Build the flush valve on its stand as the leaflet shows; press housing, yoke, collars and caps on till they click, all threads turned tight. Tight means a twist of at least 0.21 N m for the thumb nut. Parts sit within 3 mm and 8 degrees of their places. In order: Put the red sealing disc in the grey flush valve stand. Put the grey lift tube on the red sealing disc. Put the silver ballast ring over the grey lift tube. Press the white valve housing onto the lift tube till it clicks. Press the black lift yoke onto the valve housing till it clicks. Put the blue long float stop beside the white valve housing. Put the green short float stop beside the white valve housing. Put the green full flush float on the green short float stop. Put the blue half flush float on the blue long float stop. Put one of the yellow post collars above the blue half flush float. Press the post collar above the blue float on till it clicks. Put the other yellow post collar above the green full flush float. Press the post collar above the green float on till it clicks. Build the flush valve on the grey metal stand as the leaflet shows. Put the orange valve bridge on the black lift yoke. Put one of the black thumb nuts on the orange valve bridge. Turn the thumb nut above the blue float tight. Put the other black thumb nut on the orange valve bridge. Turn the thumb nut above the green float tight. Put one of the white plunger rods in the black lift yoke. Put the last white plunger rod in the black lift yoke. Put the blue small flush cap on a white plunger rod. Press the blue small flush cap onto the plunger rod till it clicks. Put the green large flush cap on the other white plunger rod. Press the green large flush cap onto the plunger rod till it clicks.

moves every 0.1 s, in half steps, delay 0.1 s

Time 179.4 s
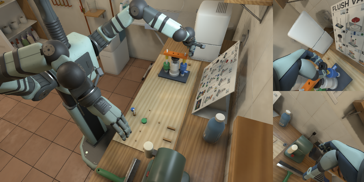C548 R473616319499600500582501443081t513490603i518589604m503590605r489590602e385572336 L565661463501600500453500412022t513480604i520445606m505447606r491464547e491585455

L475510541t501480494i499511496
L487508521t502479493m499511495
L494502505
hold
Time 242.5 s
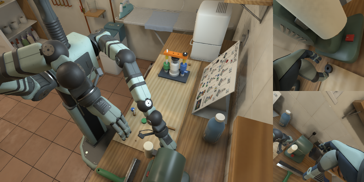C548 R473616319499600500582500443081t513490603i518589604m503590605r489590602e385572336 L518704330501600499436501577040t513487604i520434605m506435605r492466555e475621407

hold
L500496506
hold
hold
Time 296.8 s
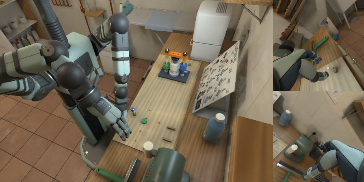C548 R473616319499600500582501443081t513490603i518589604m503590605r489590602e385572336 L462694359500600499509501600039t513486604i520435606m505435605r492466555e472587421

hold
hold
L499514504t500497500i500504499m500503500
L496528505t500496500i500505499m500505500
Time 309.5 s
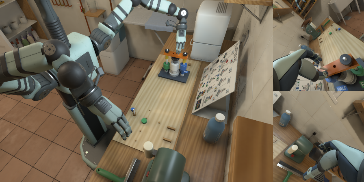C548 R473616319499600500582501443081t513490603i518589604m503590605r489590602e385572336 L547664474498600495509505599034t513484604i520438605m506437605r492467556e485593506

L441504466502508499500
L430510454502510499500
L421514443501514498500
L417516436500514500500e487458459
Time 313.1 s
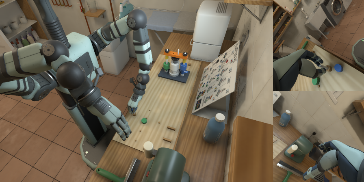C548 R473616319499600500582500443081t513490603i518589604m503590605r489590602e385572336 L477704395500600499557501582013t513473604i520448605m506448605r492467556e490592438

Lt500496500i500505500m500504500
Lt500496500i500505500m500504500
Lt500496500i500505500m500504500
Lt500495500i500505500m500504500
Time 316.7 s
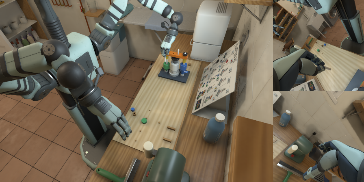C548 R473616319499600500582500443081t513490603i518589604m503590605r489590602e385572336 L528658461502600501558498581000t513467604i520456606m506454605r492465550e481577489

L556480573
L550486565
L536502548
L522514532502500499500
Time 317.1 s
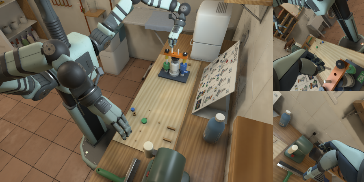C548 R473616320499600500582500443081t513490603i518589604m503590605r489590602e385572336 L540655476502600502558497581000t513467604i520456606m506454605r492465550e486587497

L509512513
L499502502501500498500
hold
hold
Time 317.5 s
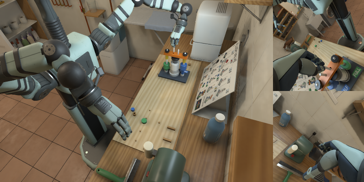C548 R473616319499600500582501443081t513490603i518589604m503590605r489590602e385572336 L542658479503600502558496581000t513467604i520456606m506454605r492465550e489590498

hold
hold
L497498497
hold
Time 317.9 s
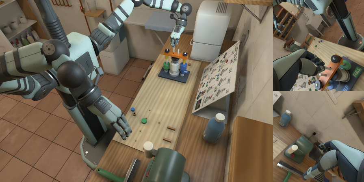C548 R473616319499600500582500443081t513490603i518589604m503590605r489590602e385572336 L542658479503600502558496581000t513467604i520456606m506454605r492465550e489591498

hold
hold
hold
L496500501494500505500
L496502501489502507500
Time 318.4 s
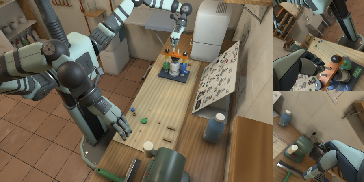C548 R473616319499600500582501443081t513490603i518589604m503590605r489590602e385572336 L542657479503600503558496581000t513467604i520456606m506454605r492465550e489590498

L498504501492500506500
L498500501497500503500
hold
hold
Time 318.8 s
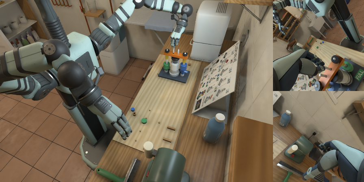C548 R473616320499600500582500443081t513490603i518589604m503590605r489590602e385572336 L542658479499600497558503581000t513467604i520456606m506454605r492465550e490594501

L494498498
hold
Li500502499m499505497
L496498501
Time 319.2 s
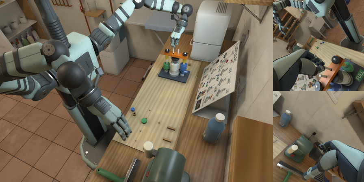C548 R473616319499600500582501443081t513490603i518589604m503590605r489590602e385572336 L542658478498600497558503581000t513467604i520456606m506454605r492465550e490594501

hold
hold
L494498498t500494498i499503499m500502499
hold
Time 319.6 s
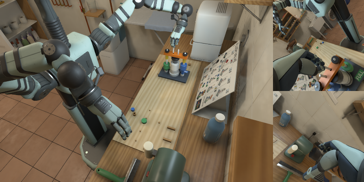C548 R473616319499600500582500443081t513490603i518589604m503590605r489590602e385572336 L542658479498600497558503581000t513467604i520456605m505455604r492465550e490594501

hold
L498500499504500501500
L501502498
L499502498
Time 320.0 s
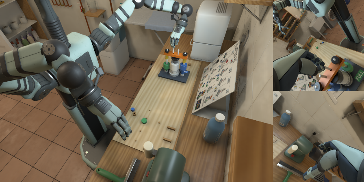C548 R473616319499600500582500443081t513490603i518589604m503590605r489590602e385572336 L542659479498600499558502581000t513467604i520457605m505454605r492465550e490594500

L496502499
L496504501
L496506501
L496508501
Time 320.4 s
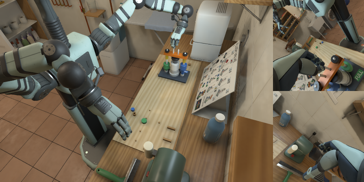C548 R473616319499600500582501443081t513490603i518589604m503590605r489590602e385572336 L542660479498600499558502581000t513467604i520457605m505454605r492465550e491595500

L496508499
hold
hold
hold
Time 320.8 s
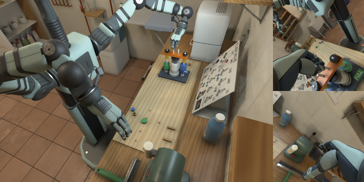C548 R473616319499600500582500443081t513490603i518589604m503590605r489590602e385572336 L542661479498600499558502581000t513467604i520457605m505454605r492465550e491595500

L496504501
L498514501
L498518499
L498516499
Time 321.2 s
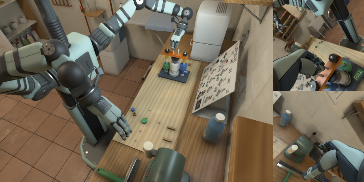C548 R473616319499600500582500443081t513490603i518589604m503590605r489590602e385572336 L543664479498600499558502581000t513467604i520457605m505454605r492465550e492596500

hold
hold
hold
Lt500497499i499500500m501500500
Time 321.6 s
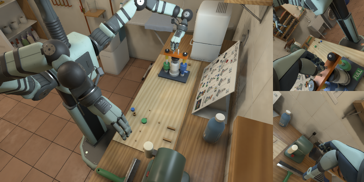C548 R473616319499600500582501443081t513490603i518589604m503590605r489590602e385572336 L543665479498600499558502581000t513467604i520457605m505454605r492465550e492597499

Lt500508501i501489501m501490501r500501502
Lt500520501i501480501m501480501r500501504
Lt500524500i501479500m500482500r500501505
Li499481499m500484499r500501504
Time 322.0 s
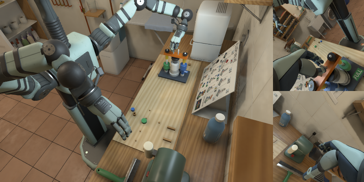C548 R473616319499600500582500443081t513490603i518589604m503590605r489590602e385572336 L543665479498600499558502581022t513477605i521444606m506442606r492466552e492597499

Li499489499
Lm500495500
hold
hold
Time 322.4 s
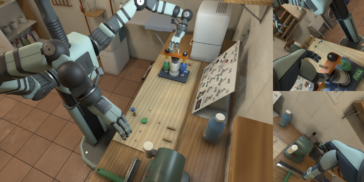C548 R473616319499600500582500443081t513490603i518589604m503590605r489590602e385572336 L543665479498600499558502581049t513491604i520430605m506430605r492466555e492597499

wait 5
L496488499
L496476499
L491464495
L483454489500502500500
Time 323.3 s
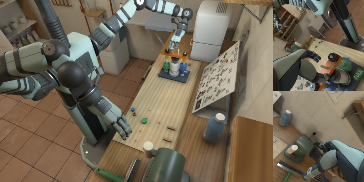C548 R473616319499600500582501443081t513490603i518589604m503590605r489590602e385572336 L543662479498600499558502581049t513491604i520430605m506430605r492466555e491595500

L469460472500504500500
L452478450500506500500
L436496435500506500500
L426510426500506500500
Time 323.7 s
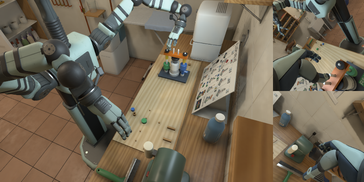C548 R473616320499600500582500443081t513490603i518589604m503590605r489590602e385572336 L537656473498600499560502580049t513491604i520430605m506430605r492466555e487589498

L425520424500506500500
L426526426500506500500e480460455
L424530425498506499500e482468455
L424532425499508498500e487474450
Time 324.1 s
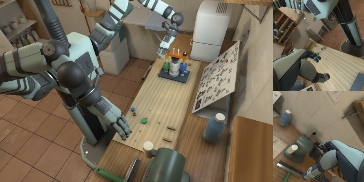C548 R473616319499600500582501443081t513490603i518589604m503590605r489590602e385572336 L522660456498600499564502577049t513491604i520430605m506430605r492466555e482578488

L426534426501508498500
L426534426500506500500
L428536427498506499500
L430538427498506499500
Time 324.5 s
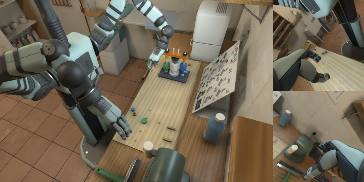C548 R473616319499600500582500443081t513490603i518589604m503590605r489590602e386572336 L507667440498600499567502574049t513491604i520430605m506430605r492466555e479572477

L429538429498508499500
L427542429500508500500
L429544429501506498500
L431546430499506498500
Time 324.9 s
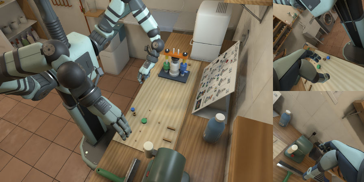C548 R473616319499600500582500443081t513490603i518589604m503590605r489590602e385572336 L493675424499600499571502570049t513491604i520430605m506430605r492466555e480573465

L432550432498506499500
L434558435498506499500
L445564446498506499500
L459572461498506499500
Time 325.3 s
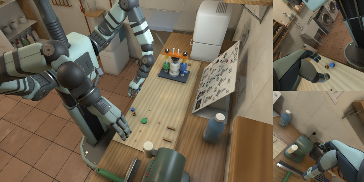C548 R473616319499600500582500443081t513490603i518589604m503590605r489590602e385572336 L479686409500600499574501567049t513491604i520430605m506430605r492466555e483578451

L476572476498506499500
L488562490
L496542499
L499518504
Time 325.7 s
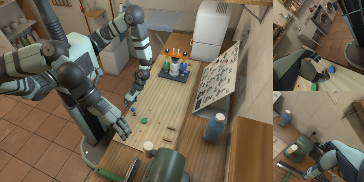C548 R473616319499600500582501443081t513490603i518589604m503590605r489590602e385572336 L474701403500600499577501564049t513491604i520430605m506430605r492466555e489589439

L499504504
hold
hold
hold
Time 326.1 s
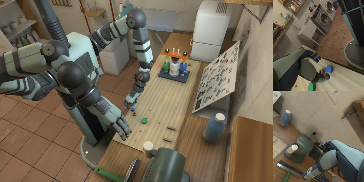C548 R473616319499600500582500443081t513490603i518589604m503590605r489590602e385572336 L473704403500600498577501564049t513491604i520430605m506430605r492466555e490591438

hold
L503498503
hold
hold
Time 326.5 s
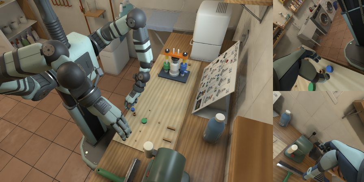C548 R473616319499600500582501443081t513490603i518589604m503590605r489590602e385572336 L474704403500600498576501564049t513491604i520430605m506430605r492466555e490591439

hold
L498514501t500496500i500503500m500503500
L497530503t500494500i500505500m500505500
L497536503502500501500i500505500
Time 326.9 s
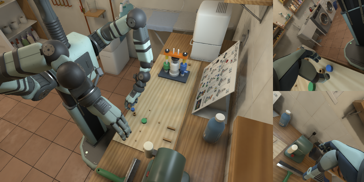C548 R473616319499600500582500443081t513490603i518589604m503590605r489590602e385572336 L474705403500600498576501564048t513491604i520430605m506430605r492466555e490592438

L498532501t500495500i500505500m500505500
L498526501t500496500i500505500m500505500
L498518501t500496500i500505500m500505500
L499512502t500497500i500505500m500505500
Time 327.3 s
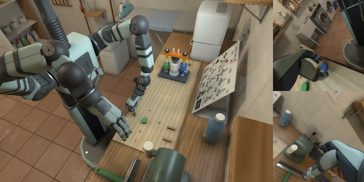C548 R473616319499600500582501443081t513490603i518589604m503590605r489590602e385572336 L474712403499600499576501564036t513485604i520436605m505436605r492466555e493598436

L498508501t500497500i500505500m500505500
Lt500497500i500505500m500505500
Lt500496500i500505500m500505500
Li500505500m500505500
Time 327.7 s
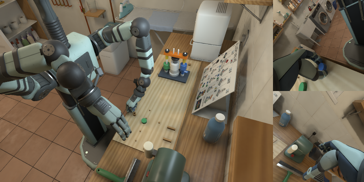C548 R473616319499600500582500443081t513490603i518589604m503590605r489590602e385572336 L474714403500600499576501564026t513481604i520442605m505442605r492466555e493600435

Lt500496500i500505500m500505500
Lt499496500i500505500m500505500
Lt499501500i500505500m500503500
Lt500496499i500502499m500502499
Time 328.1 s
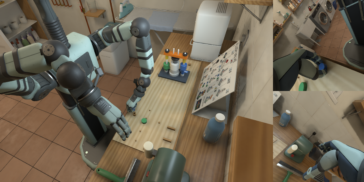C548 R473616319499600500582500443081t513490603i518589604m503590605r489590602e385572336 L474714403500600499576501564019t513479605i520447606m506447606r492466555e493600435

Lt501489497i499504498m500504497r500500498
Lt502481495i499505498m499506497
Lt502482495i499506498m499507497r500500497
Lt502483495i499508498m499508497
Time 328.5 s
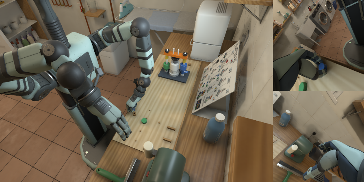C548 R473616319499600500582501443081t513490603i518589604m503590605r489590602e385572336 L474714403500600499576501564016t513477604i520448605m505448605r492466554e493600435

Li498509497m500509496r500500498
Lr500500498
L497500503t501484495r500500498
hold
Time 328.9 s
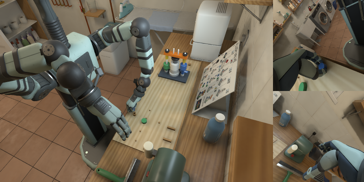C548 R473616319499600500582501443081t513490603i518589604m503590605r489590602e385572336 L474714403500600499576501564016t513476604i520449605m505448605r492466551e493600435

Lm500508497r500500498
hold
hold
L497478503r500499498
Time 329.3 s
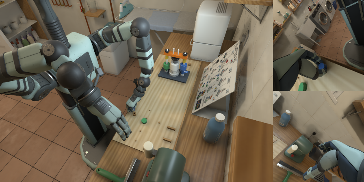C548 R473616319499600500582500443081t513490603i518589604m503590605r489590602e385572336 L474714403500600499576501564016t513477604i520449605m506448605r492466549e493600435

L497456503
L500436506500498500500
L509426513
L526422526500496500500r499499499
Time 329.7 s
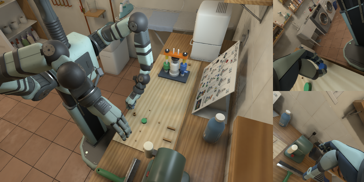C548 R473616319499600500582501443081t513490603i518589604m503590605r489590602e385572336 L474706404500600499576501565016t513477604i520449605m506448605r492465547e491593438

L542424542500494500500
L555432554500492500500
L562442560500494500500
L567448562502494501500
